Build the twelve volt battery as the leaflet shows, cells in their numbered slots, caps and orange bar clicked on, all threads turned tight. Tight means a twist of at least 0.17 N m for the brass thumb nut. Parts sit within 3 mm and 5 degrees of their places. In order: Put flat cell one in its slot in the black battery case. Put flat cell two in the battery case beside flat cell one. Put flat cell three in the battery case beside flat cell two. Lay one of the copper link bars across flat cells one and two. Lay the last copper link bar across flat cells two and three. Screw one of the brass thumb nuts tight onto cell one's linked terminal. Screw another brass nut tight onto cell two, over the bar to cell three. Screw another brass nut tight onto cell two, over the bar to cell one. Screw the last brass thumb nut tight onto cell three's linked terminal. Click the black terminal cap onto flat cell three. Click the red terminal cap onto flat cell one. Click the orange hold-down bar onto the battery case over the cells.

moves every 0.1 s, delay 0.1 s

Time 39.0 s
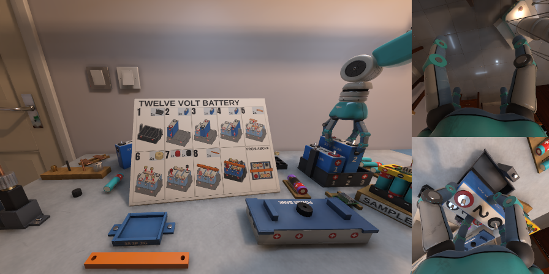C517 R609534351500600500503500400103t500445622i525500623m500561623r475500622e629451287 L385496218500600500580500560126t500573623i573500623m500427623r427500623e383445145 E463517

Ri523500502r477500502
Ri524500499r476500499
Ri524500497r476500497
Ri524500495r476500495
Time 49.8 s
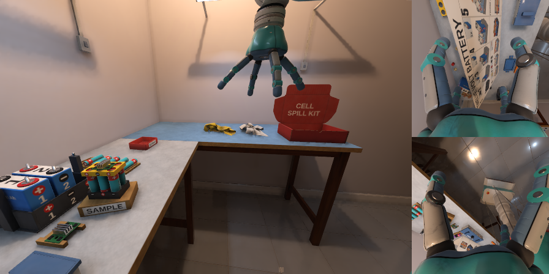C517 R534496332500600500503500400126t500425622i596500608m500574623r402500606e606447315 L385489219500600500580500560126t500570623i570500623m500430623r430500623e381443149 E463517

R501498499
L503497495
hold
hold
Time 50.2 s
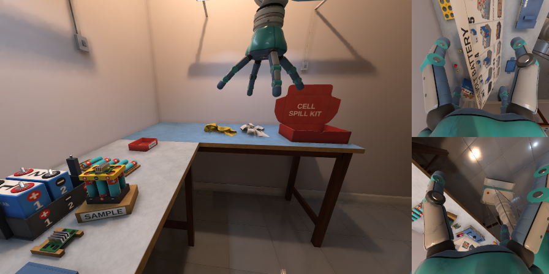C517 R534496332500600500503500400126t500425622i596500608m500574623r402500606e604447317 L385489218500600500580500560126t500570623i570500623m500430623r430500623e383443146 E463517

L500499501
hold
R501498498
hold
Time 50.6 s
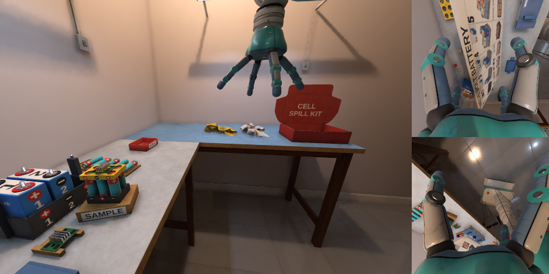C517 R534496333500600500503500400126t500425622i596500608m500574623r402500606e604447316 L385489218500600500580500560126t500570623i570500623m500430623r430500623e383443146 E463517

hold
B500500500
E509500
E530499
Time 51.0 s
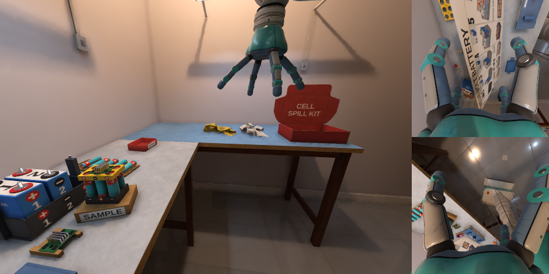C517 R534496332500600500503500400126t500425622i596500608m500574623r402500606e605447316 L385489218500600500580500560126t500570623i570500623m500430623r430500623e383443146 E463517

E560498
E592497
E620496
E641495
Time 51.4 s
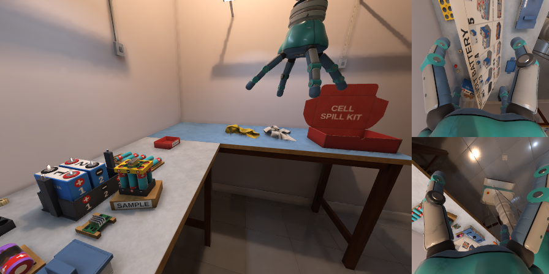C516 R556496323500600500483500401126t500425622i596500608m500574623r402500606e622447293 L387489242500600500590500543126t500570623i570500623m500430623r430500623e371444171 E474517

R500499500 L500499499 E654495
E658494
E653495
E637495
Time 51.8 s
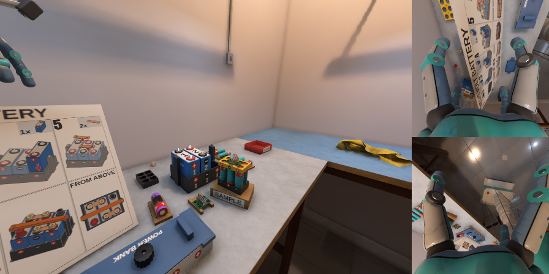C515 R605497271500600500428500430126t500425622i596500608m500574623r402500606e641448208 L421490305500600500598500481126t500570623i570500623m500430623r430500623e366444258 E511516

E614496
E583497
E550498
hold
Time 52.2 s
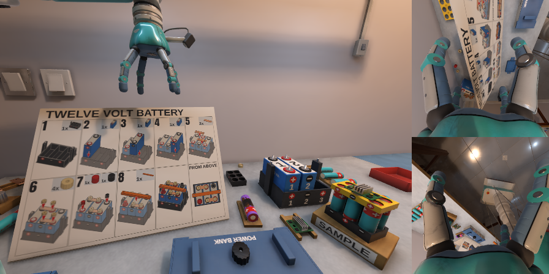C514 R616497212500600500403500476126t500425622i596500608m500574623r402500606e615448139 L474491334500600500575500434126t500570623i570500623m500430623r430500623e403445321 E541514

hold
hold
hold
hold
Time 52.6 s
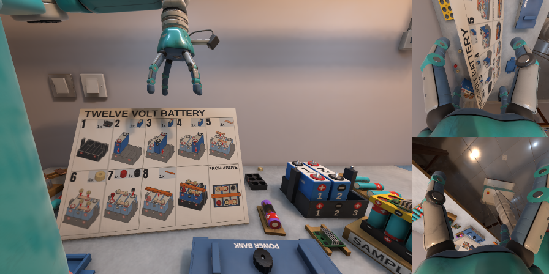C514 R615497202500600500401500484126t500425622i596500608m500574623r402500606e608448130 L484491336500600500569500428126t500570623i570500623m500430623r430500623e412445329 E546514

hold
L494499504500498500500
L485500509500495500500
L471501515500490500500
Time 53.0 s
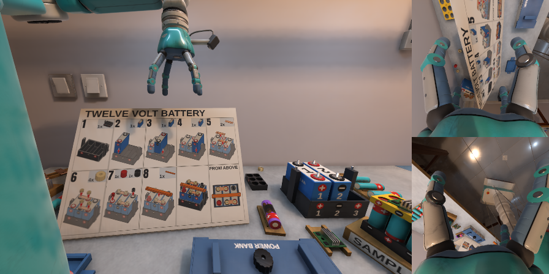C514 R615498202500600500401500485126t500425622i596500608m500574623r402500606e608448130 L483491336500600500570500429126t500570623i570500623m500430623r430500623e411445328 E546514

L457501519500484500500
L446499516500476500500
L439497510500469500500
L436496505500466500500
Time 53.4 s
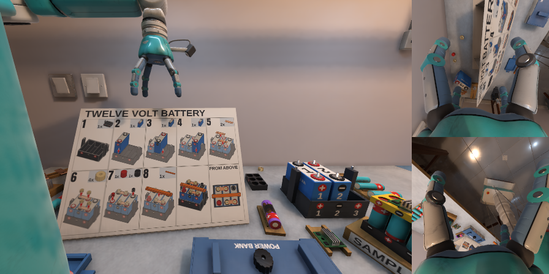C514 R615497202500600500401500485126t500425622i596500608m500574623r402500606e608448130 L470491343500600500582500442126t500570623i570500623m500430623r430500623e398449321 E546514

L435498502500467501500e463519462
L435501501500471501500e467519460
L436506500500477500500e471514456
L436509498500482501500e476505453
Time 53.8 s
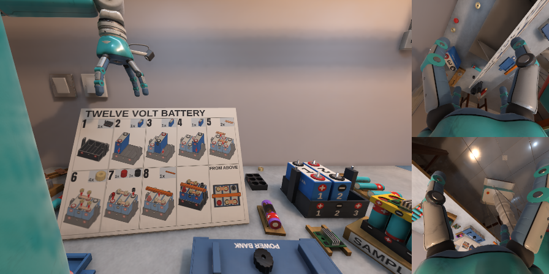C514 R615497202500600500401500485126t500425622i596500608m500574623r402500606e608448130 L439491345501600500600499492126t500570623i570500623m500430623r430500623e382457304 E546514

L437513497500485501500e482498453
L440521502500486501500e487497459
L447529508500484500500e492501473
L459539517500475500500e497502491
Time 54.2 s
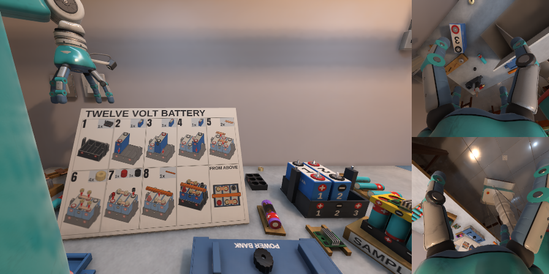C514 R615497202500600500401500485126t500425622i596500608m500574623r402500606e608448130 L412498345500600500599500517126t500570623i570500623m500430623r430500623e373458285 E546514

L472547524500465501500e502500508
L485548528500463501500e506499521
L494543527501466501500e508499525
L498531520501475500500
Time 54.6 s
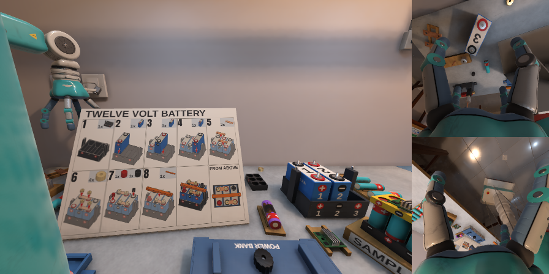C514 R615498202500600500401500485126t500425622i596500608m500574623r402500606e608448130 L399517354500600499581500558126t500570623i570500623m500430623r430500623e374458287 E546514

L499519512501485500500
L500507505500493500500
L500501501
hold
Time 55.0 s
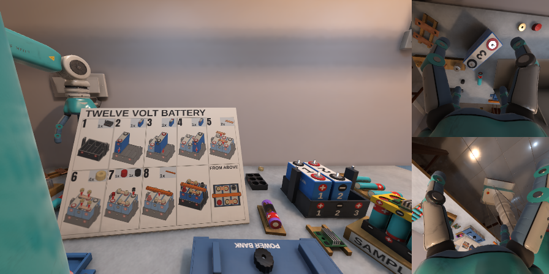C514 R615497202500600500401500485126t500425622i596500608m500574623r402500606e608448130 L398526361500600499563500578126t500570623i570500623m500430623r430500623e376457293 E546514

L500499500
Lt500498500i494500500m500502500r506500500
Li483500503r517500503
Li477500504r523500504
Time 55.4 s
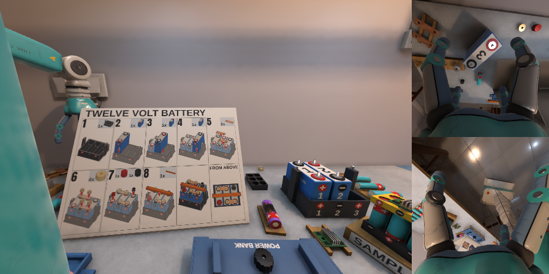C514 R615497202500600500401500485126t500425622i596500608m500574623r402500606e608448130 L398527361500600499563500578126t500570623i569500623m500430623r431500623e376457293 E546514

Li478500502r522500502
Li484500500r516500500
Li489500498r511500498
Li492500497r508500497
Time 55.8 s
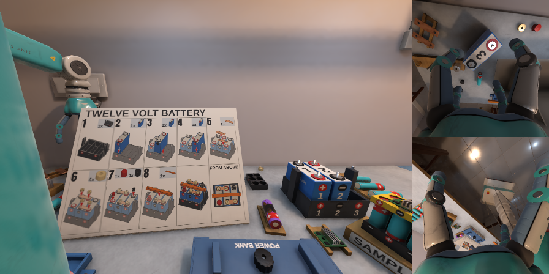C514 R615497202500600500401500485126t500425622i596500608m500574623r402500606e608448130 L398527361500600499563500578122t500568623i546500626m500432623r454500626e376457293 E546514

Li494500498r506500498
hold
hold
hold
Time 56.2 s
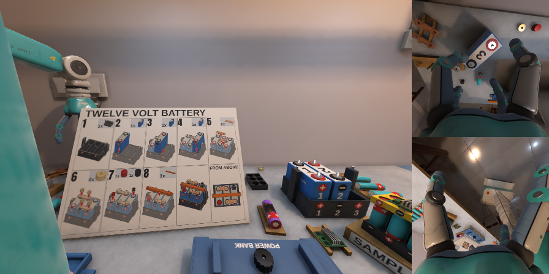C514 R615497202500600500401500485126t500425622i596500608m500574623r402500606e608448130 L398527361500600499563500578122t500568623i536500624m500432623r464500624e376457293 E546514

hold
L500504500
L500511500
L500521500
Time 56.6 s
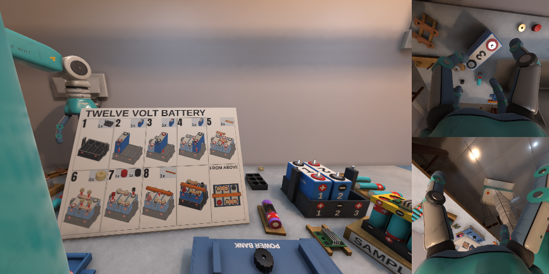C514 R615497202500600500401500485126t500425622i596500608m500574623r402500606e608448130 L398527361500600499563500578122t500568623i535500624m500432623r465500624e376457294 E546514

L500528500
L500530500e503503509
L499527500501500500500e504501510
L499520500e505497510
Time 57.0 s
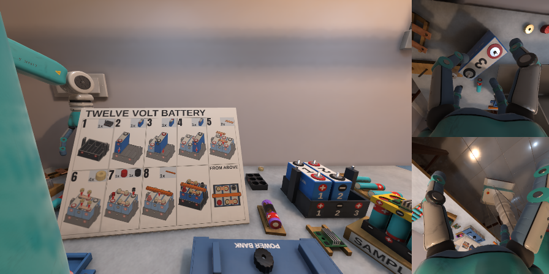C514 R615497202500600500401500485126t500425622i596500608m500574623r402500606e608448130 L399539361500600499563501578122t500568623i535500624m500432623r465500624e378458297 E546514

L499514499e505496508
L500506500
L500501500
hold
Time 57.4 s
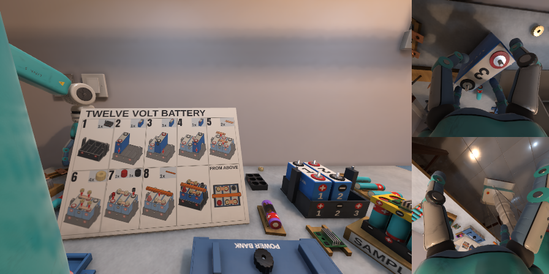C514 R615497202500600500401500485126t500425622i596500608m500574623r402500606e608448130 L398546361500600500563500578122t500568623i535500624m500432623r465500624e379457300 E546514

L500499499
Lt500493501i495500500m500504500r505500500
Lt500486500i494500499m500505500r506500499
Lt500487500i494500500r506500500
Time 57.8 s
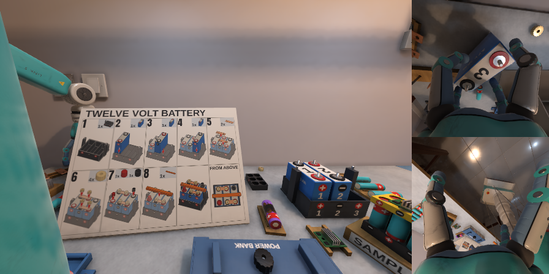C514 R615497202500600500401500485126t500425622i596500608m500574623r402500606e608448130 L398546361500600500563500578120t500566623i534500624m500433623r466500624e379457300 E546514

Lt500495500i494500500m500504500r506500500
Lt500498500i495500500m500504500r505500500
Li494500500m500499500r506500500
Li494500500m500499500r506500500
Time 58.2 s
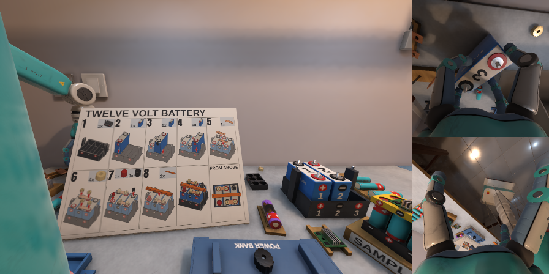C514 R615497202500600500401500485126t500425622i596500608m500574623r402500606e608448130 L399546361500600500563500578108t500559623i527500624m500438623r473500624e379457300 E546514

Lt500476499i479500490m500526501r521500490
Lt500459493i461500473m500552492r539500473
Lt500448484i453500455m500567478r547500455
Li454500457r547500457
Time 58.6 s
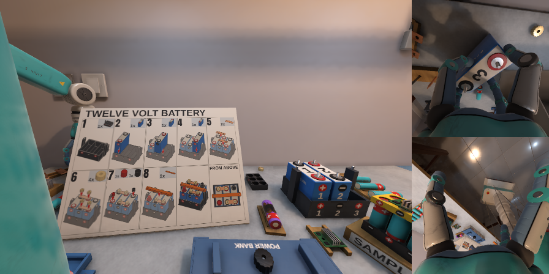C514 R615497202500600500401500485126t500425622i596500608m500574623r402500606e608448130 L399546361500600500563500578105t500557623i525500624m500439623r475500624e379457300 E546514

hold
Li454500458r546500458
hold
hold
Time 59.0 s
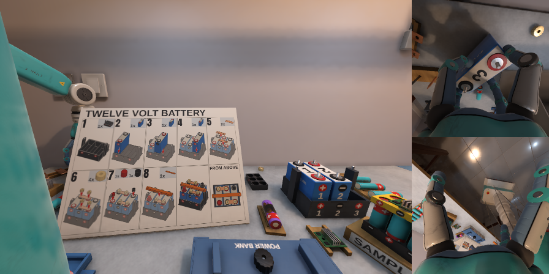C514 R615497202500600500401500485126t500425622i596500608m500574623r402500606e608448130 L398546361500600500563500578103t500556623i524500623m500440623r476500623e379457300 E546514

L500490499
L500480499
L499462496
R500499498 L497444491500501500500e489498474
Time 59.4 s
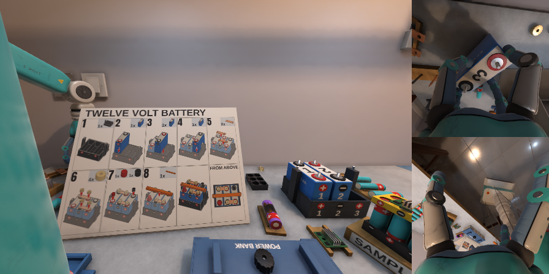C514 R615497202500600500401500485126t500425622i596500608m500574623r402500606e608448130 L398543361500600500563500578103t500556623i524500623m500440623r476500623e379456298 E546514

L495435486500503500500e489498470
L495433482500504500500e491497470
L495433480500504500500e493496472
L498432482501504500500e496495479
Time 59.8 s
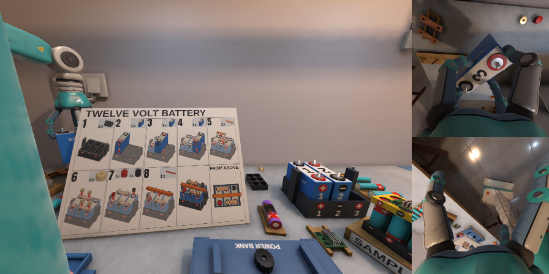C514 R615497202500600500401500485126t500425622i596500608m500574623r402500606e608448130 L396519355500600500566500575103t500555623i524500623m500440623r476500623e375455286 E546514

L507433486501503499500e499494490
L518435491501505499500e503493503
L533443501501515499500e507493519
L546452509501525499500e511495533
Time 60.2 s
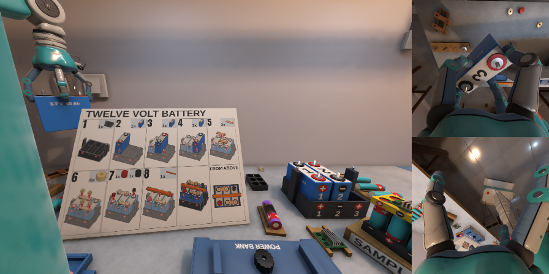C514 R615497202500600500401500485126t500425622i596500608m500574623r402500606e608448130 L399492349501600501570499571103t500555623i524500623m500439623r476500623e374453281 E546514

L555463517502530498500
L558473521503530498500
L561479521503530498500
L562482520503531498500
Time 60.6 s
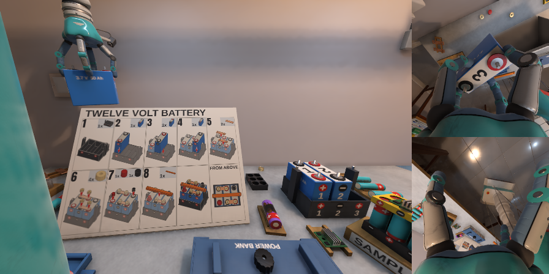C514 R615497202500600500401500485126t500425622i596500608m500574623r402500606e608448130 L421477355503600503593496538103t500555623i524500623m500439623r476500623e380450298 E546514

L562486518503530498500
L564488516503529499500
L564490512503522499500
L565492510502514499500
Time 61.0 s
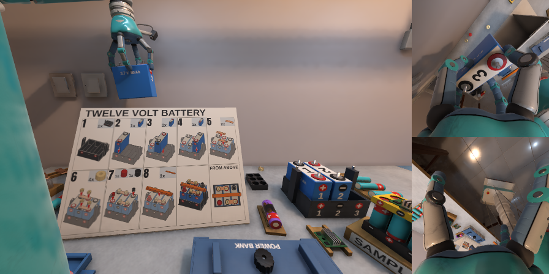C514 R615497202500600500401500485126t500425622i596500608m500574623r402500606e608448130 L448472363507600504600493493103t500555623i524500623m500439623r476500623e394449317 E546514

L565495507501511499500e546497532
L565498505500510500500e549496528
L566500503500510501500e552497524
L566503502500511502500e556501521
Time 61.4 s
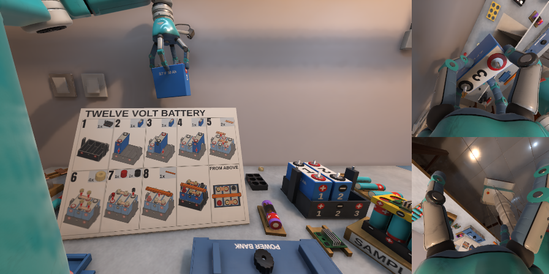C514 R615497202500600500401500485126t500425622i596500608m500574623r402500606e608448129 L476472367509600504596493474103t500555623i524500623m500439623r476500623e414448331 E546514

L565507501500511502500e557502516
L563512500500511502500e558503512
L559519497500512503500e554506507
L555527495500515503500e550510504
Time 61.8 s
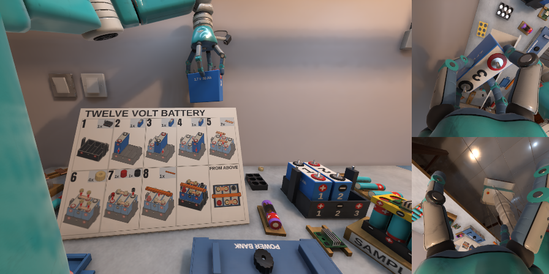C514 R615497202500600500401500485126t500425622i596500608m500574623r402500606e607448129 L504476368506600502591496459103t500555623i524500623m500440623r476500623e439449339 E546514

L549537493500524503500
L542544491500533502500
L532547490500536502500
L523543490500532501500
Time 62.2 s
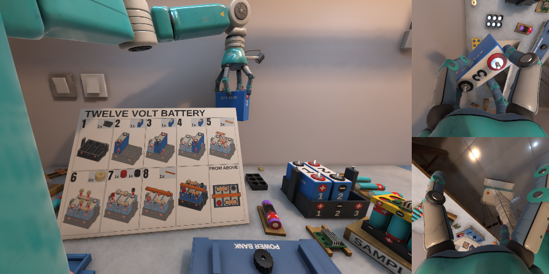C514 R615497202500600500401500485126t500425622i596500608m500574623r402500606e607448129 L526493366501600500572499430103t500555623i524500623m500440623r476500623e459456340 E546514

L513531492500523500500
L506518495501515500500
L501505497501507500500
L499498497500502500500
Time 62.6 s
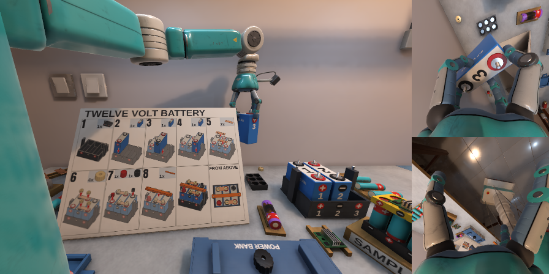C514 R615497202500600500401500485126t500425622i596500608m500574623r402500606e607448129 L534509363500600500542500409103t500556623i524500623m500440623r476500623e464463341 E546514

Li454500459m500565479r546500459
L499494499
B500500499
B499500492
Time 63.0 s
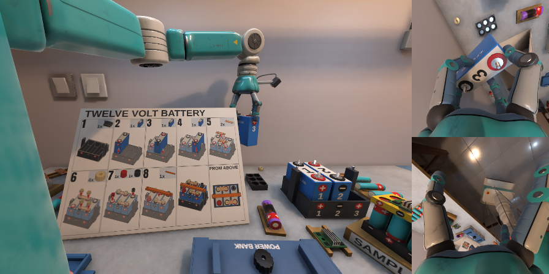C514 R615497202500600500401500485126t500425622i596500608m500574623r402500606e607448129 L534510363500600500540500409103t500555623i524500623m500439623r476500623e464464341 E546514

B497500477
L500495497 B495500460
R499498496 B493499447
L501495498 B491497437
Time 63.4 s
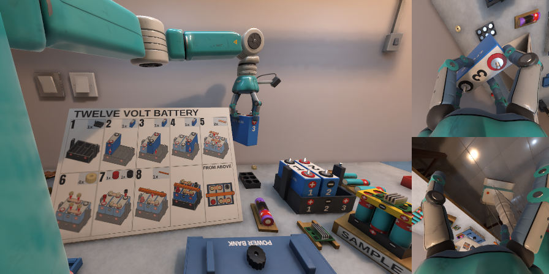C514 R615497202500600500401500485126t500425622i596500608m500574623r402500606e608448129 L534510362500600500541500409103t500555623i524500623m500439623r476500623e464464341 E546514

B491495430
R499499499 B491493424
L501495499 B491491425
B492489432
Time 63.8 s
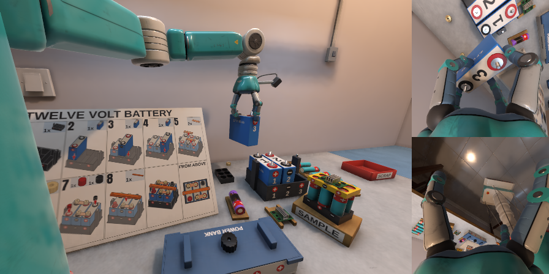C514 R615497202500600500401500485126t500425622i596500608m500574623r402500606e608448129 L534510362500600500541500409103t500555623i524500623m500439623r476500623e465464341 E546514

B493486443
B494484459
R500499500 L498497500 B495482477
hold
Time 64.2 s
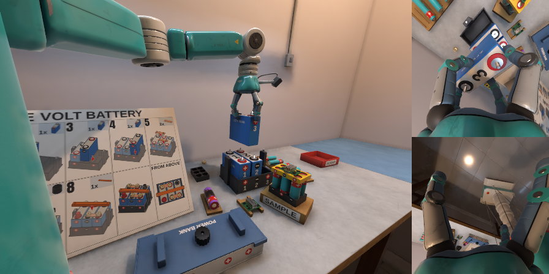C514 R615498202500600500401500485126t500425622i596500608m500574623r402500606e607448129 L534510362500600500541500409103t500555623i524500623m500440623r476500623e465464341 E546514

R499498499 L497495499
L498494498
R499498499
L499495499
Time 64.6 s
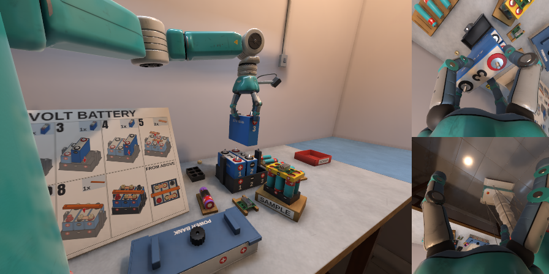C514 R615497202500600500401500485126t500425622i596500608m500574623r402500606e607448129 L534510362500600500541500409103t500555623i524500623m500439623r476500623e465464341 E546514

hold
hold
L505499498 B500500500
L513503498
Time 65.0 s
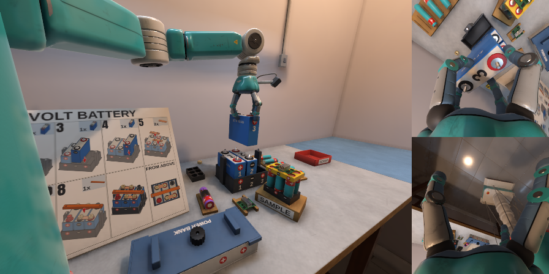C514 R615497202500600500401500485126t500425622i596500608m500574623r402500606e607448129 L534510363500600500541500409103t500555623i524500623m500439623r476500623e464464341 E546514

L521508499501501500500
L521508497
R497497496 L515511496501501499500i454499460r546499460
L510518498
